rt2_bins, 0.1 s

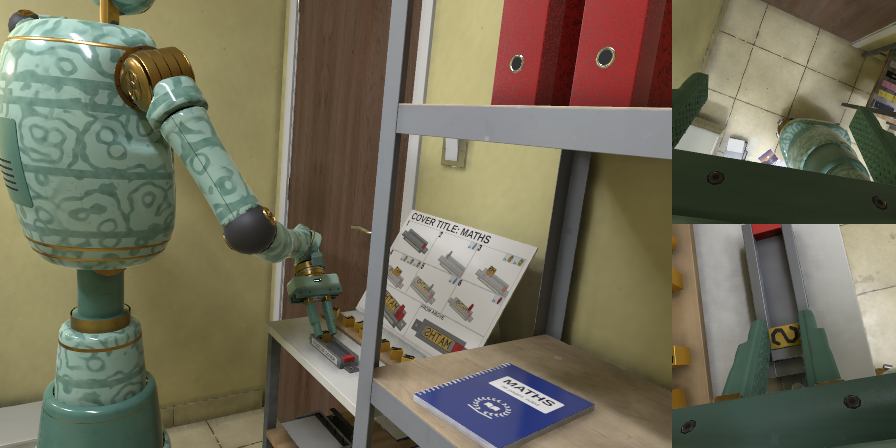R 337 -392 38, -13 -63 -76, -98 21 0, 23. L 332 391 466, 43 -3 -90, -3 -100 2, 110. Base. Camera -382 -1201 481, 66 73 -19, 75 -66 7

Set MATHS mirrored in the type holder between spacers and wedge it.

0 128 128 128 128 128 128 166 128 128 128 128 128 128 0 128 128 128
